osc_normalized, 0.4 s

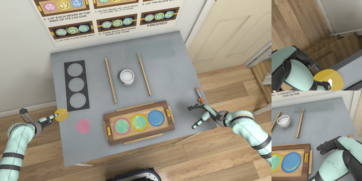R 397 -285 144, -5 77 -63, 88 -27 -39, 81, tips 13 -10 103, 18 89 104, 3 90 105. L 573 312 7, 42 -80 -43, 0 -47 88, 17, tips 13 -18 105, 13 -58 105, 5 -37 63. Base. Camera 270 50 980, 33 -14 -93, -24 -97 6

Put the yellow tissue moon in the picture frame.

[0.000, 0.000, 0.000, 0.000, 0.000, 0.000, -1.00, 0.000, 0.000, 0.000, 0.000, 0.000, 0.000, 0.000, 0.000, 0.000, 0.000, 0.000, 0.000, 0.000, 0.000, 0.000, 0.88, 0.001, -0.042, 0.001, 0.001, 0.036, 0.001, 0.000, 0.000, 0.000, 0.000, 0.000, 0.000]
